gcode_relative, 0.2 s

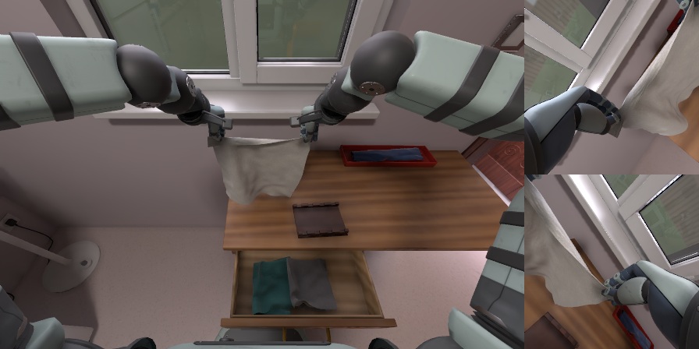R 530 -112 1085, -1 0 -100, 99 15 -1, 0, tips 13 40 103, 20 44 106, 2 38 104, -10 38 102. L 528 110 1088, 1 0 -100, -98 19 -1, 0, tips 13 -40 101, 16 -50 105, 3 -47 104, -11 -45 102. Base. Head 0 50. Camera 131 0 1421, 64 0 -77, 0 -100 0

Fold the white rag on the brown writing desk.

G4 P0
